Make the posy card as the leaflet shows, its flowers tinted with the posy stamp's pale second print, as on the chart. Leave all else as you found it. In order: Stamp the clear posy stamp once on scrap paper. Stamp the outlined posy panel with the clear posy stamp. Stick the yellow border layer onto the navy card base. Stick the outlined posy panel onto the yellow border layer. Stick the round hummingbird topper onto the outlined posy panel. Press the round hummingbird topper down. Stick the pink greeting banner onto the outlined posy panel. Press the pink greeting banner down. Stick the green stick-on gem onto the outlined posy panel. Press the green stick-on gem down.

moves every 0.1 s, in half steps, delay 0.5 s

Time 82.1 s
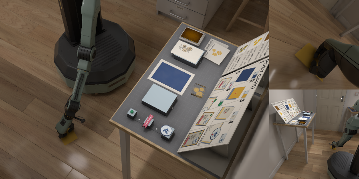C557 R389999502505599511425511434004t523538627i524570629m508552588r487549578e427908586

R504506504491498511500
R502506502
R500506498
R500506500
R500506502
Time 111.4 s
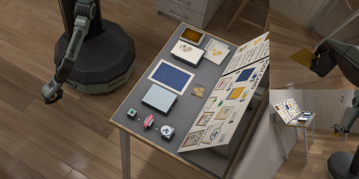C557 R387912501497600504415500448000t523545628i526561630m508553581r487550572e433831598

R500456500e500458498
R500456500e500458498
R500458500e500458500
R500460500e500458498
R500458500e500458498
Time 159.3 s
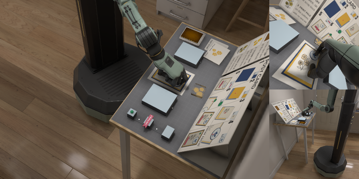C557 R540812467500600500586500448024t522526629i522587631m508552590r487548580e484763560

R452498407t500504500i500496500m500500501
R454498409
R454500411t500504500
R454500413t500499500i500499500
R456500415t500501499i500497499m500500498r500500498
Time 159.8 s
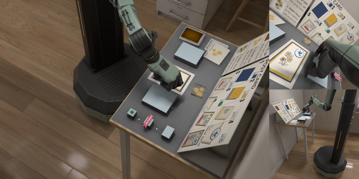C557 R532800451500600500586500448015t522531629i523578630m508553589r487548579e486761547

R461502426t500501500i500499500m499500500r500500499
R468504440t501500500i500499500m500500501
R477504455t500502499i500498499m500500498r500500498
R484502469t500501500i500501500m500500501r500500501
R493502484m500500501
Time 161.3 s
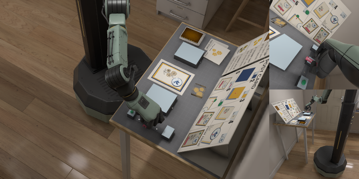C557 R512804412500600500585500447007t522537628i524575630m508552590r487548580e482744510

hold
Rt500503500i500497500
Rt500504500i500496500
Rt500504500i500496500
Rt500503500i501496500
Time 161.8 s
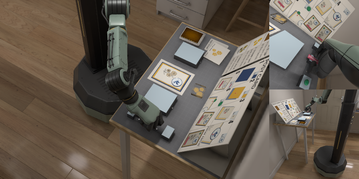C557 R512808412500600500585500447007t522537628i524575630m508552590r487548580e482743509

Ri500500501
Rt500498500i500499500
R500502500t500500499i500498499m500500498r500500498
Rt500501498i500496498m500499496r500500496
R500500500t500503499
R500496500m500500496r500500496
R500486502m500500496r500500497
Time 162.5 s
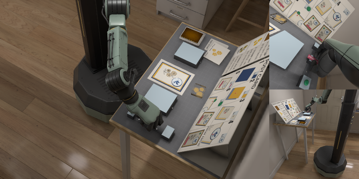C557 R512808412500600500585500447001t522541629i524572631m508552590r487548580e482744509

R500474506m500500496r500500497
R506472524t501504498m500500496r500501497
R513484547m500500497r500501497
R519494571
R522498589m500501498r500501498
R524500597
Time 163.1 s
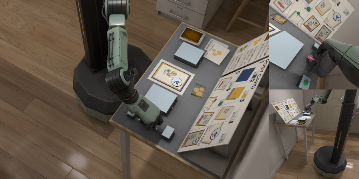C557 R512806412500600500585500447002t522541629i524571630m508552584r487549574e482744510

R525502601
R525502601
R525502601502498500500
R527502602
R525502603
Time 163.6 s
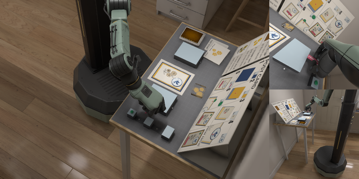C557 R516802427500600499585500447002t522541628i524571630m508552579r487550570e483753524

R524504595
R522506587502500500500
R517516571
R514530553
R508536534
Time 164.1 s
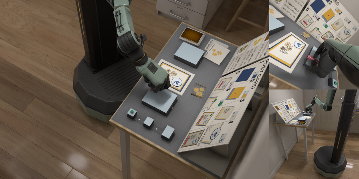C557 R523802454500600499585500447002t522541628i524571630m508553578r487550569e483762550

R505532520
R503522512
hold
hold
R500500500
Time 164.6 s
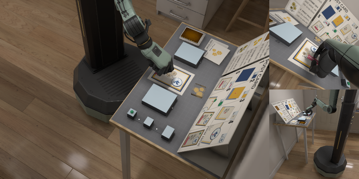C557 R527805475500600499585500447002t522541628i524571630m508553578r487550569e481764570

hold
R500504500
R500508500
R500512500
R500512500
R500510502
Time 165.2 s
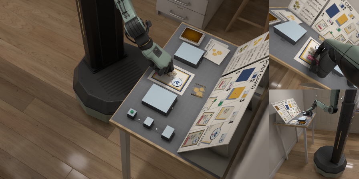C557 R528811479500600500585500447002t522541628i524571630m508553578r487550569e480764574

R500508502
R500506500
hold
hold
Rt500503499i500497499
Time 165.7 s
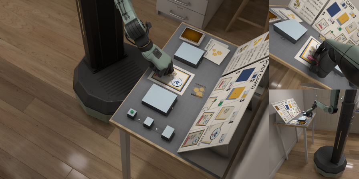C557 R528813479500600500585500447002t522541628i524571630m508553578r487550569e480764574

Rt500501500i500499500
Rt500499500i500501500
hold
Rt500498500i500502500
Rt500497500i500504500m500499505r500499504
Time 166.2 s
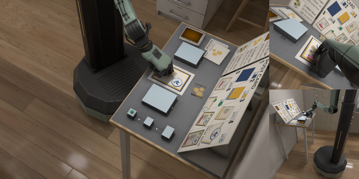C557 R528814479500600500585500447002t522541628i524571630m508553578r487550569e480764574

Rt500498500m500500507r500499507
Rm500500507
Rm500500505r500499505
R500494500m500500504r500499504
R498488500
R486488501
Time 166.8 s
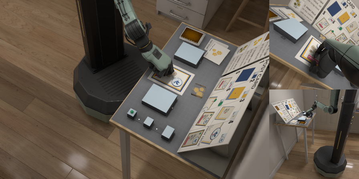C557 R528814479500600500585500447005t522539628i524573631m508552579r487550570e480764574

R474496502m500500501
R480506501
R494512500
R500512500
R500510500i499500500
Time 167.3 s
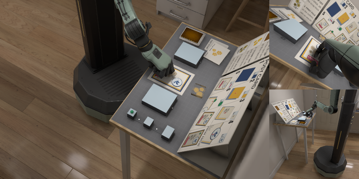C557 R528813479500600500585500447007t522538628i524575631m508552588r487548579e480764574

hold
Ri499501502
hold
hold
R498480500i499502503
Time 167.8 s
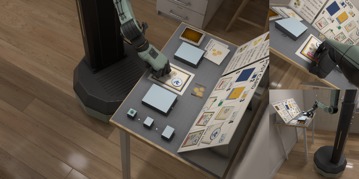C557 R525814479500600500585500447007t522538628i524575630m508552589r487548579e480764575

R498452498
R491434479i500500501
R477434457i500499499
R465458432
R456486413
R452500405
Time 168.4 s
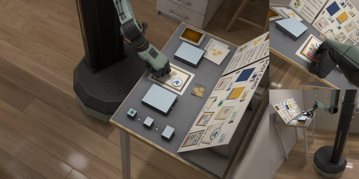C557 R524813479500600500585500447007t522538629i523575631m508552589r487548579e480764575

R452500405
R452498409
R452498409
R454500409
R456502413
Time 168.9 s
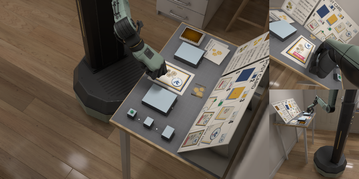C557 R517800465500600500585500447007t522538628i523575631m508552589r487548579e482763560

R461502424
R468502438
R477504455
R484504469
R491502483
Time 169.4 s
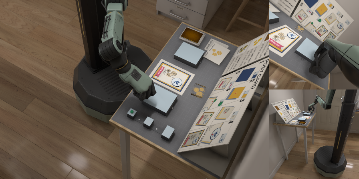C557 R504800439500600501585500447007t522538629i524575631m508552589r487548579e479757535

hold
R500498500
hold
R500502500
R500516500
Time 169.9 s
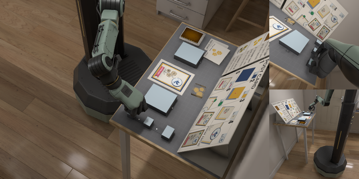C557 R497801424500600501585500447007t522538629i524575631m508552589r487548579e476750520

R500530500
R500530500
R500524500
R500512500
hold
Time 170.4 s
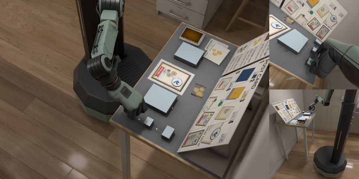C557 R496801423500600500585500447007t522538628i524575631m508552589r487548579e476750520

R500502502
hold
Ri500498500
Rt500504500i501495500
hold
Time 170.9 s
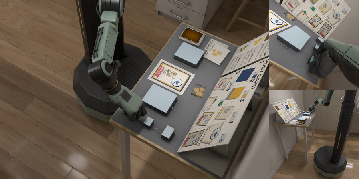C557 R496808423500600500585500447007t522538629i524575631m508552589r487548579e476750520

R500500500i501495500
Rt500503500i499500500
Ri500501500
Rt500503500i500501500
Rt500499500i500498500
Rt500501499i500496499m500500497r500500498
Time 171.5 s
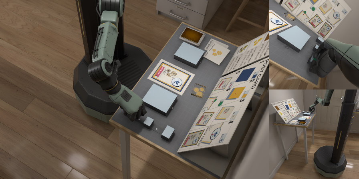C557 R496808423500600500585500447002t522541629i524571631m508552589r487548579e476750520

Rm500500496r500500496
Rt500503499m500500496
R500496500m500500496r500500496
R500492500t500502499m500500496r500501497
R504480502
R511474507
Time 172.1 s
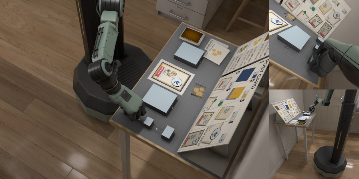C557 R496808423500600500585500447000t522542629i524570631m508552589r487548579e476750520

R526478522
R545490539
R559496550
R570500558
R576500563
